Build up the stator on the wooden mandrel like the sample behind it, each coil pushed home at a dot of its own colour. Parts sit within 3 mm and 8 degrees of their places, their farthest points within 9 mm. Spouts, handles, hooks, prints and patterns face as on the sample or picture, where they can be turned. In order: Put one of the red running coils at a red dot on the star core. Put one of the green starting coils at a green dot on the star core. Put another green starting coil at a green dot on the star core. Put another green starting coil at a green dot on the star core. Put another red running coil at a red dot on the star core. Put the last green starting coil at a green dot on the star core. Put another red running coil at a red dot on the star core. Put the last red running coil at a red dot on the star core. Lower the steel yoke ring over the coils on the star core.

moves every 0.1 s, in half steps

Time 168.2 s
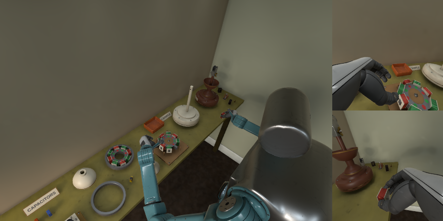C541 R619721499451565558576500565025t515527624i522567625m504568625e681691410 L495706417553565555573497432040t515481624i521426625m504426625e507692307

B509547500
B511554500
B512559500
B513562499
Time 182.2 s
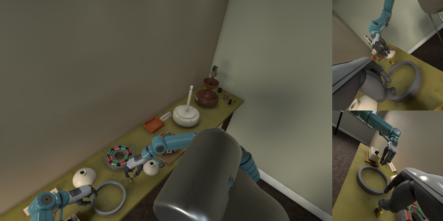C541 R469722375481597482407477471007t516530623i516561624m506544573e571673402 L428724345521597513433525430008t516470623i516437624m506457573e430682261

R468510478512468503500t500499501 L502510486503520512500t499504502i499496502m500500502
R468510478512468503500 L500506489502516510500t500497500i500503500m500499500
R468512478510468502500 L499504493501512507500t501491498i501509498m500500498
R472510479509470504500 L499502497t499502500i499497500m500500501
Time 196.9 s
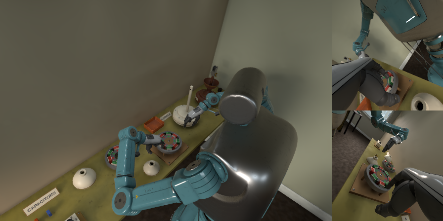C541 R551711460480598491411478459032t515514625i515579626m507544574e650653479 L500706406519598510412521458033t515486625i515420625m506456574e475681326

done
